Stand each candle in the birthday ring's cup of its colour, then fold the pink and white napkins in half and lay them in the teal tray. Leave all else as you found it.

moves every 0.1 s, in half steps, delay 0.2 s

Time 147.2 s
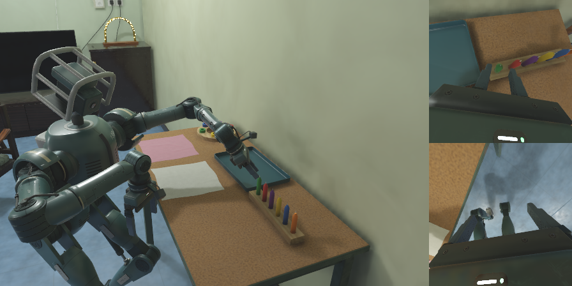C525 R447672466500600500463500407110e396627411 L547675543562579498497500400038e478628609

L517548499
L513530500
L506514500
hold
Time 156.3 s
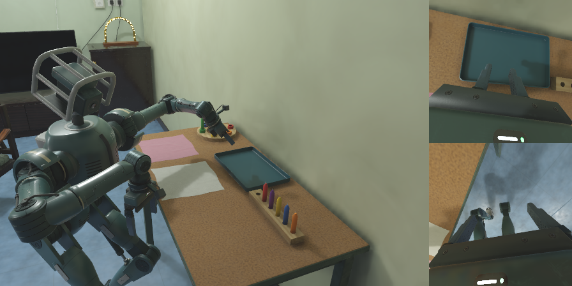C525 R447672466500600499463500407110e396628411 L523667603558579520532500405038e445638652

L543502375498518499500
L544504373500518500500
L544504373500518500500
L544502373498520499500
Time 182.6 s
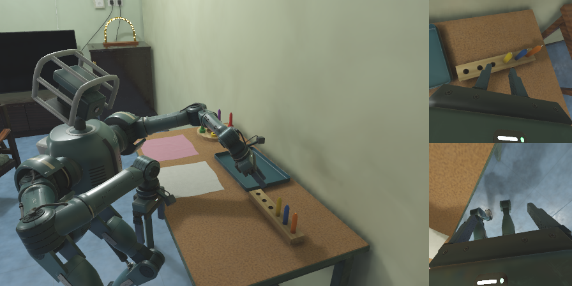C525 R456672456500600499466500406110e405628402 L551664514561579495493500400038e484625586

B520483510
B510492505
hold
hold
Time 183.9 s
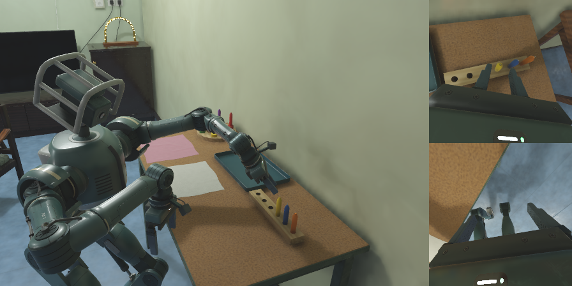C525 R465672447500600500470500405110e419628389 L559667508561579498497500400038e490627575

L526566498500500500492
L520552498
L513536498e501510492
L506518500
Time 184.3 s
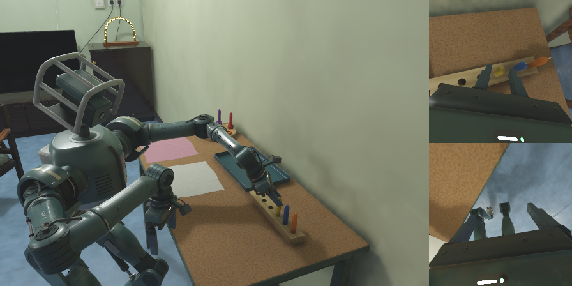C525 R465672447500600500470500405110e419628388 L565681508561579498497500400034e492634572

hold
L500498500
L500498500500500500482
L500500500
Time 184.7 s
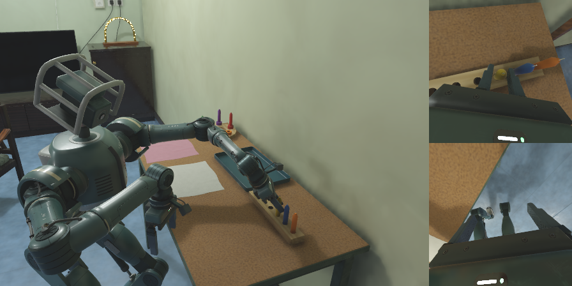C525 R465672447500600500470500405110e419628389 L566686508561579498497500400030e492636571

hold
hold
hold
L500500500500500500494
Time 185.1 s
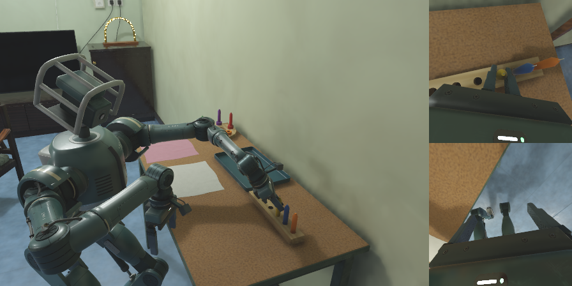C525 R465672447500600500470500405110e419628389 L566686508562579498497500400017e492636571

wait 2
L500482500
L499458502
L497426509
L492408525500496500500
L481420557500492500500
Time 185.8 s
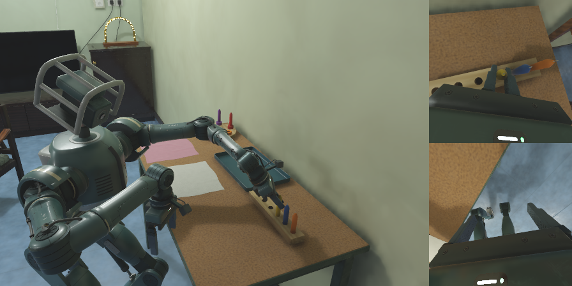C525 R465672447500600500470500405110e419628389 L566681508562579498497500400017e492634571

L471450589500488500500e480474580
L463478612500484500500e472486598
L458494621500482500500e464496602
L457502625502482501500e456504601
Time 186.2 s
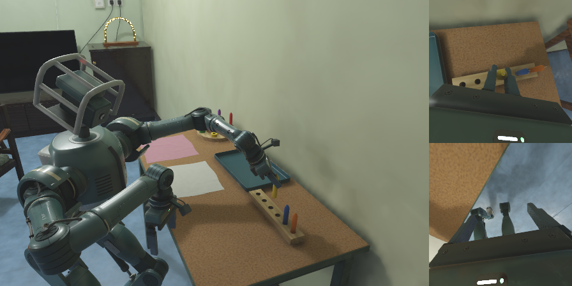C525 R465672447500600500470500405110e419628388 L562666519562579501502500400017e489627582

L456502627502482501500e449508597
L456500627499482502500e445516591
L456500627499482502500e437518589
L457502625502482501500e433520581
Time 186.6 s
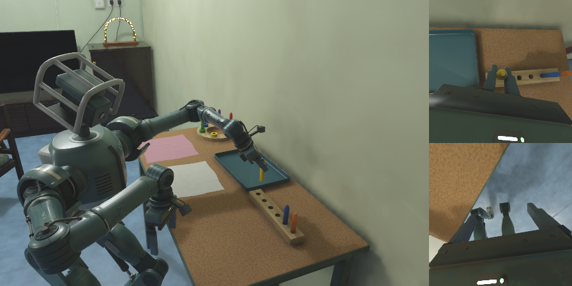C525 R465672447500600500470500405110e419628388 L552665546561578509515500401017e480628604

L455502624502482501500e426524577
L457500625500482500500
L457500625500482500500
L455500624502482501500
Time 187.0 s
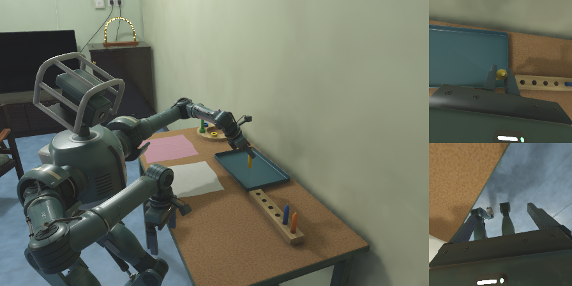C525 R465672447500600500470500405110e419628388 L542665572559579517528500404017e465632622

L455500622502482501500
L457500623500482500500
L455500622500482500500
L455500624500482500500
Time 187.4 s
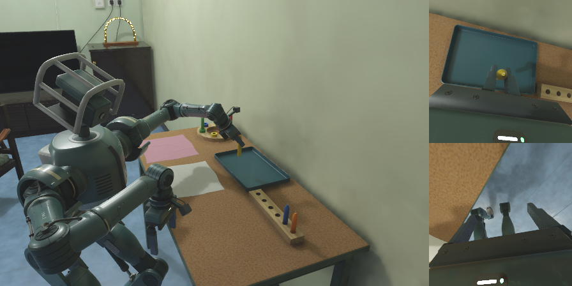C525 R465672447500600500470500405110e419628388 L532665599557579524540500408017e447640634

L455498622502482501500e432534515
L455500624502482501500e436536510
L455500622500482500500e441532506
L455500622500482500500e446524503
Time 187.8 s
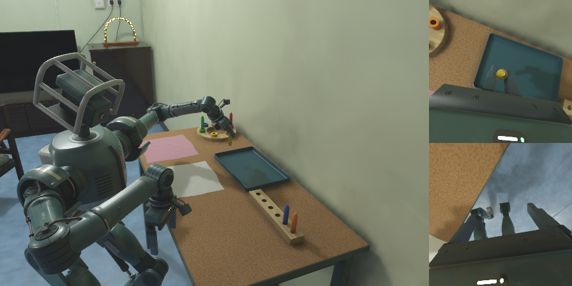C525 R465672447500600500470500405110e419628388 L522665626553579531552499414017e430647639

L455498622500482500500e458520501
L455498622502482501500e466516499
L456498620502482501500e471512499
L457504618500484500500e477508499
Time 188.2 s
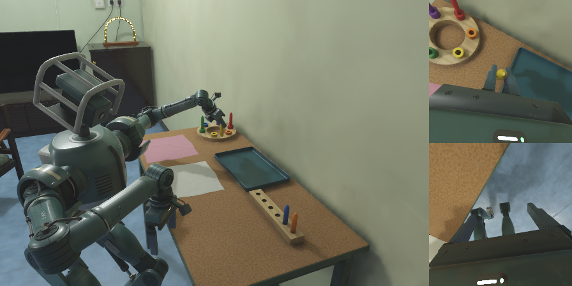C525 R465672447500600500470500405110e419628388 L511665656548579538564499423017e417654640

L460508609500488500500e482508498
L469512580502492501500
L482512547503496499500
L492508523
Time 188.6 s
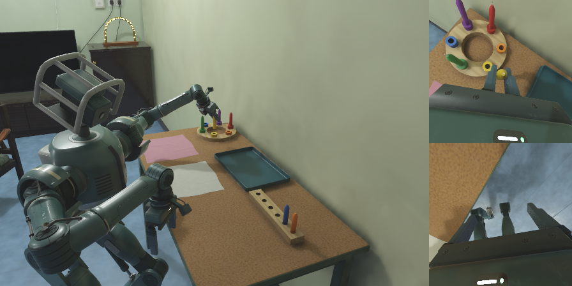C525 R465672447500600500470500405110e419628388 L501667681543579543571499430017e413655639

L497504509
hold
hold
hold
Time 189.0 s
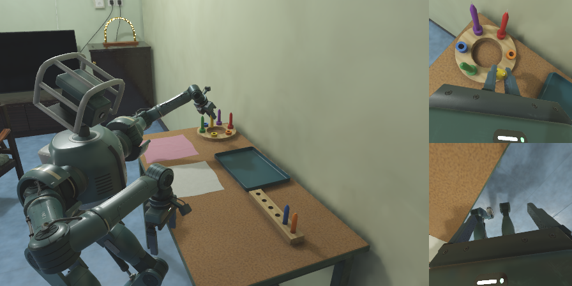C525 R465672447500600500470500405110e419628388 L500668685543579544572500431017e412656639

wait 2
L509512505
L516526509
L515534511
L512532508
L507524504
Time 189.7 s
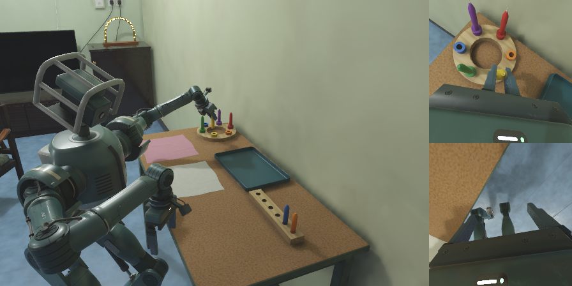C525 R465672447500600500470500405110e419628388 L501671686543579544572500431017e412655639

L504520501
L500518500
L500518500
L500518500
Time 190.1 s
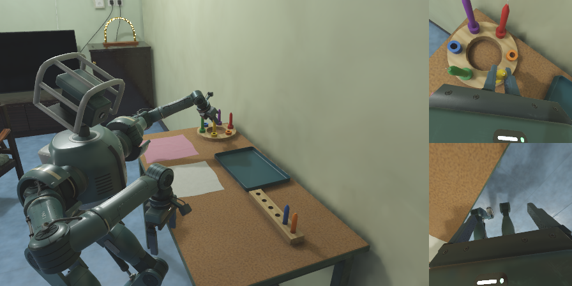C525 R465672447500600500470500405110e419628388 L503677687543579545572500431017e412656639

L500520500
L500520500
L500516500e501512498
Le503510499
